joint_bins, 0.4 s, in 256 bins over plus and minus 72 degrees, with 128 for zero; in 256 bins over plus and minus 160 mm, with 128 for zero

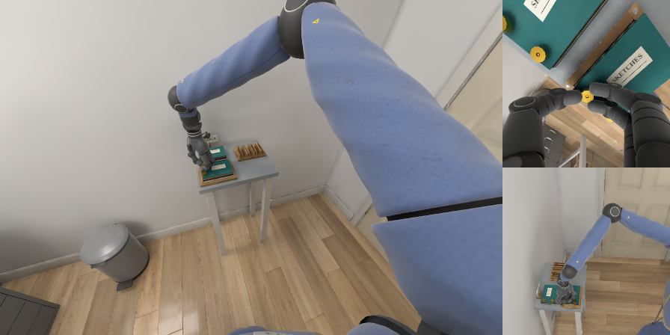R joints 115 -1 -126 84 -55 28 -53, 811 144 45, 1 0 -100, -65 -76 -1, 9, tips 0 -18 159, 15 14 160, -15 13 160. Torso joints 564. Base. Camera 142 -12 588, 75 -10 -65, -13 -99 0

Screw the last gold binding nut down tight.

120 132 141 125 112 120 201 0 128 128 128 128 128 128 128 128 128 127 128 128 128
